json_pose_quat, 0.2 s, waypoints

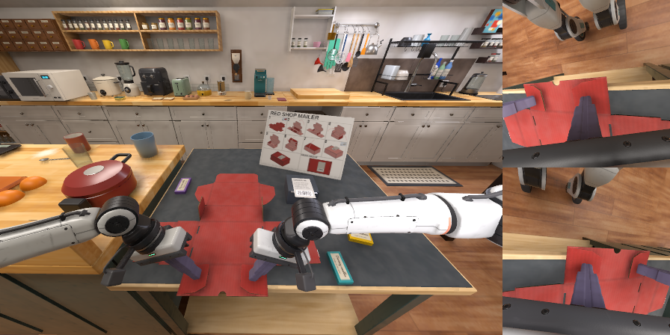R 369 -8 21, 1 40 -92, 2 92 40, 0. L 373 153 22, 0 -40 -92, 2 92 -40, 0. Base. Head 0 34. Camera 157 0 519, 83 0 -56, 0 -100 0
{"right": {"position": [0.369, -0.008, 0.021], "rotation": [0.005, 0.012, 0.979, 0.204], "gripper": 0.000}, "left": {"position": [0.373, 0.153, 0.022], "rotation": [0.001, 0.010, 0.979, -0.204], "gripper": 0.000}, "base": [0.000, 0.000, 0.000], "head": [-0.001, 0.600]}

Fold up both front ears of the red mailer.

{"right": {"position": [0.370, -0.006, 0.018], "rotation": [0.003, 0.012, 0.979, 0.206]}, "left": {"position": [0.374, 0.151, 0.019], "rotation": [0.000, 0.010, 0.978, -0.206]}}
